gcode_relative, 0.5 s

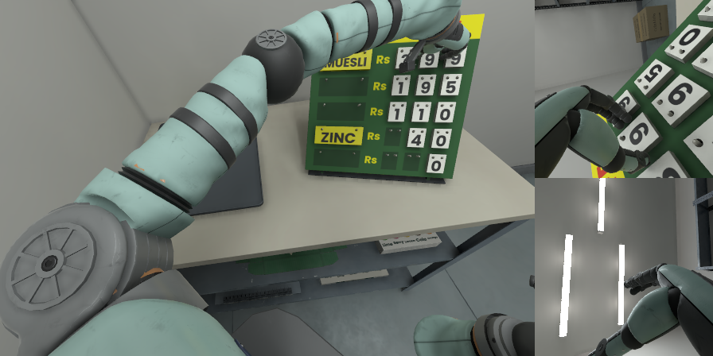R 289 -113 315, 15 44 89, 5 -90 44, 81, tips 13 -10 103, 18 89 104, 3 90 105. L 797 101 259, 68 36 -64, -48 88 -1, 41, tips 13 -12 105, 18 -64 106, 4 -65 105. Base. Head 39 42. Camera 142 53 482, 46 47 -75, 62 -78 -10

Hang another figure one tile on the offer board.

T1 G91 G1 X-0.3 Y-0.4 Z0.0
T2 G91 G1 X-38.8 Y5.1 Z15.6 A1.8 B-2.5 C-3.6 S41.3
T2 M100 (thumb) 0.0 -1.3 -0.5
